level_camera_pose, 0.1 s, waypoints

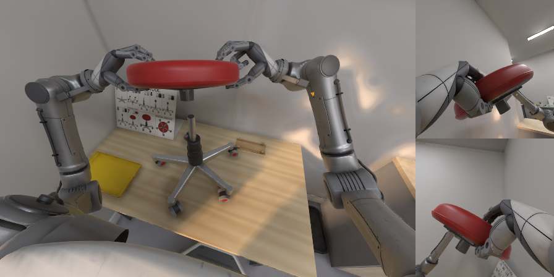R 50 204 432, -91 36 -20, -41 -83 39, 58, tips 12 10 134, 26 84 135, 10 84 136, -11 47 60. L -172 213 412, 94 32 -12, -34 84 -42, 55, tips 14 -24 132, 26 -96 137, 8 -95 135, -9 -94 131. Base. Head 16 49. Camera 1423, 0 75 66, 100 0 0
R512551358409536480459417539058t500500500i500500500m500500500r500500500 L457553353594532488466584458055t500500500i500500500m500500500r500500500 B500500500 E500500

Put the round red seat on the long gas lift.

R512557357410543492456411510044t499548491i497467491m496467487 L457560353592539497461591487040t496457483i497527498m499529492r500506500 E499500
